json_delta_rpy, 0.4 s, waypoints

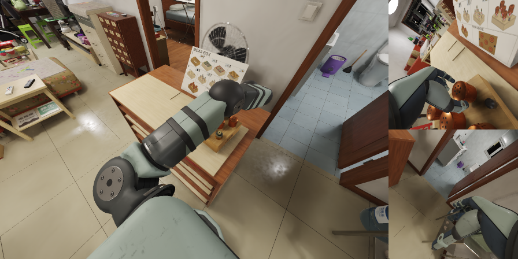R 345 -461 287, 1 0 -100, 100 -4 1, 81, tips 13 -10 103, 18 89 104, 3 90 105, -11 90 102. L 584 292 129, 0 0 -100, 17 -99 0, 33, tips 12 -8 104, 13 -71 105, 6 -37 62, -8 -34 55. Base. Head 43 52. Camera 109 50 617, 45 42 -79, 68 -73 0

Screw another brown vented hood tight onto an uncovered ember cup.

{"right": {"position": {"x": 0.5, "y": 0.0, "z": -0.2}}, "left": {"position": {"x": 1.2, "y": -0.1, "z": -7.5}, "rotation": {"roll": 0.2, "pitch": 0.1, "yaw": 0.0}, "grip": 0.32, "thumb": {"thumb_x": 0.1, "thumb_y": -2.8, "thumb_z": 0.0}, "index": {"index_x": 0.0, "index_y": 6.7, "index_z": 0.0}, "middle": {"middle_x": 0.0, "middle_y": -0.2, "middle_z": -0.5}, "ring": {"ring_x": 0.0, "ring_y": -0.2, "ring_z": -0.4}}, "base": {"forward": 0.0, "left": -0.1, "turn_left": 0.0}}
